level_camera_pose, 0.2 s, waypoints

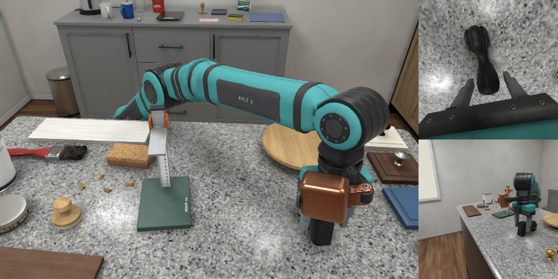R 215 477 419, 0 100 -2, 100 0 8, 65. Camera 523, 0 56 83, 100 1 0
R554619355500600498600500508065

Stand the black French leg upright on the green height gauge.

R554621354501600494600499507025
